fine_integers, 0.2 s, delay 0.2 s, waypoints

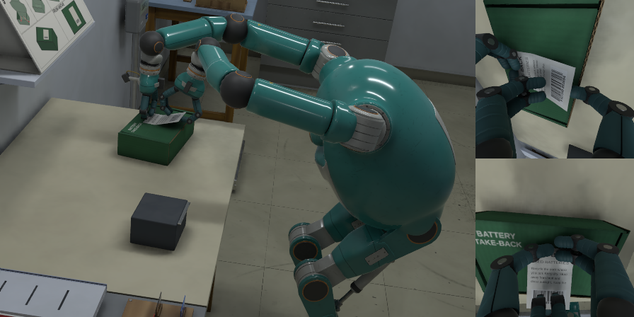R 660 -111 72, 1 1 -100, -16 -99 -1, 0, tips 0 -10 129, 12 8 130, -12 8 129. L 577 -80 92, 36 4 -93, -90 27 -33, 30, tips 0 27 129, 12 -20 131, -12 -20 130. Base. Camera 556 1821 972, -9 -88 -46, -99 4 11
66035,-11117,7157,-31241,2593,-220,8,0,-960,12876,1152,764,12975,-1151,753,12931,57711,-8048,9245,-17091,22385,-2713,3037,0,2749,12929,1152,-2017,13064,-1151,-1979,13039,0,0,0

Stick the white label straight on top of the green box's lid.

66118,-11311,5994,-31293,2454,-117,1159,0,-1457,13276,1152,1471,13372,-1152,1588,13475,57993,-8106,9788,-16592,21528,-4094,1908,0,2003,12975,1152,-1479,13065,-1151,-1453,13037,18,34,-2
